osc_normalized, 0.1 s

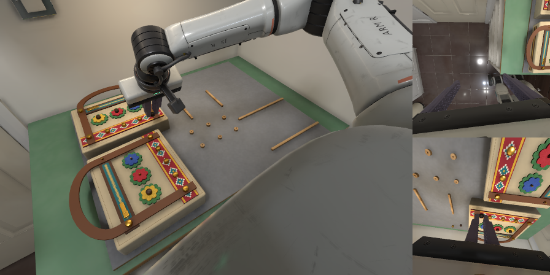R 565 -224 112, 49 -8 -87, 15 99 0, 13. L 380 300 247, 0 0 -100, 0 -100 0, 128. Base. Head -41 48. Camera 129 -52 488, 50 -44 -75, -66 -75 0

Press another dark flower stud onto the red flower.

[-0.108, 0.097, -0.002, 0.000, 0.000, 0.000, 1.00, 0.000, 0.000, 0.000, 0.000, 0.000, 0.000, -1.00, 0.000, 0.000, 0.000, 0.000, 0.000]
